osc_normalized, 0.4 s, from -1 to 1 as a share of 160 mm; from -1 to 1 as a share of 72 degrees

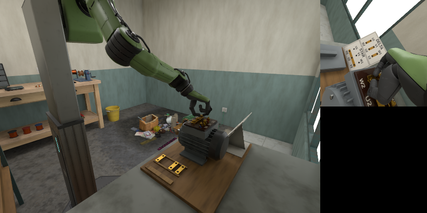R 334 -547 191, -6 -21 -98, 68 -73 11, 2, tips 17 34 105, 18 59 108, 7 43 68, -10 40 59. Base. Camera -271 -861 469, 68 66 -32, 70 -72 -1

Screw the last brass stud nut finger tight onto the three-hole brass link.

[0.001, 0.011, -0.007, 0.058, -0.108, -0.447, 1.00, 0.003, -0.007, 0.007, 0.000, 0.000, 0.000, 0.000, 0.007, -0.018, 0.000, 0.006, -0.006, 0.000, 0.000, 0.000]
